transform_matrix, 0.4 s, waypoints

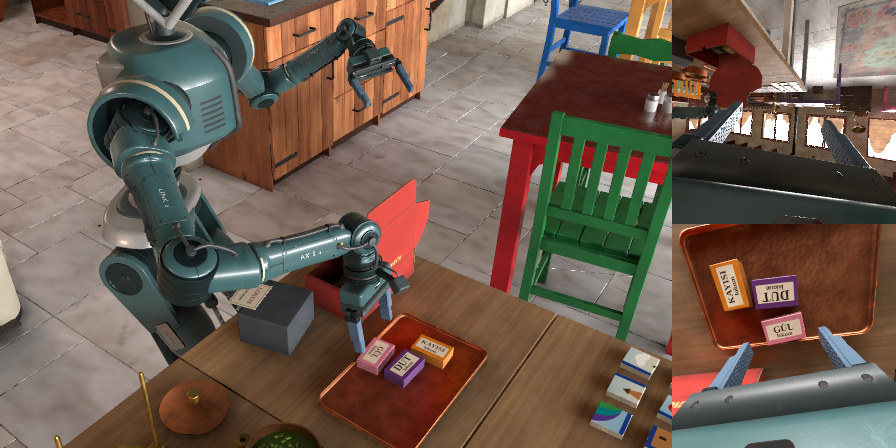R 483 -297 80, 16 -5 -99, -38 -92 -1, 92. L 442 323 285, 55 -69 -47, 82 56 13, 110. Base. Camera 564 -1231 942, -13 82 -56, 99 16 0
right matrix: 0.910 -0.382 0.160 0.483 -0.379 -0.924 -0.054 -0.297 0.169 -0.011 -0.986 0.080; gripper: 0.092
left matrix: -0.173 0.819 0.546 0.442 0.457 0.558 -0.693 0.323 -0.873 0.130 -0.471 0.285; gripper: 0.110
base: 0.000 0.000 0.000

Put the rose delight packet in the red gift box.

right matrix: 0.912 -0.380 0.157 0.488 -0.375 -0.925 -0.061 -0.298 0.168 -0.003 -0.986 0.028
left matrix: -0.173 0.820 0.546 0.442 0.456 0.558 -0.693 0.323 -0.873 0.130 -0.470 0.285
